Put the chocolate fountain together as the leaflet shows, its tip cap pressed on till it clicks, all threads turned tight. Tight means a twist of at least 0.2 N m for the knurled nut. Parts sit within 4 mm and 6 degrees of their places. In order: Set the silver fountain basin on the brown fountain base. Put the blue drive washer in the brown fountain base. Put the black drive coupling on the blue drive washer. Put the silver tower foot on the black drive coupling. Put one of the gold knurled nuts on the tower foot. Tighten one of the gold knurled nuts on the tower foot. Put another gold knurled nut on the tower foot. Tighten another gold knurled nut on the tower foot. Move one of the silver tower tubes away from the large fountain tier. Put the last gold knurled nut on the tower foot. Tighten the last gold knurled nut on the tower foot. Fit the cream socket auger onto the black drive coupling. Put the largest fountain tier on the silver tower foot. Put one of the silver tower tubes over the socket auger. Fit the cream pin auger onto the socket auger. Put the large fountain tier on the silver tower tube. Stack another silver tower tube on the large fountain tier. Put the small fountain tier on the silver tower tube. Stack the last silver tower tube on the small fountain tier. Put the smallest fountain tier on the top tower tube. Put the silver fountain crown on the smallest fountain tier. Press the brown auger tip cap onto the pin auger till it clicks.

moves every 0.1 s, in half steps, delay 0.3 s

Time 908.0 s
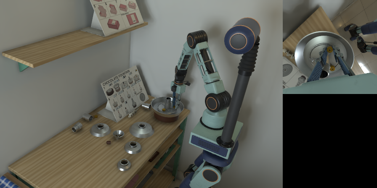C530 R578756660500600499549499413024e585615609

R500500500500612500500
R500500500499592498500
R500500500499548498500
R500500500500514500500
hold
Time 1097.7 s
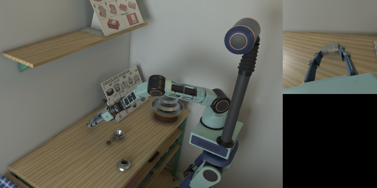C530 R441767608424564505506499600057e529659555

R514530501499494498500
hold
hold
hold
R500506500
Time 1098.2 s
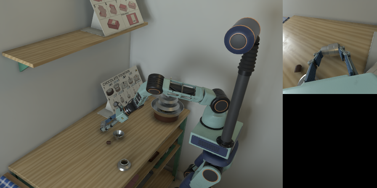C530 R455774609424564492490500599056e528663560

R502510499
R502512499
R500508500
R500504500
R500500500
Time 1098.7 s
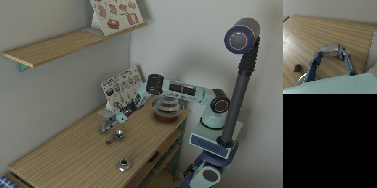C530 R455776609424564492490500599056e528664561

hold
hold
hold
hold
hold
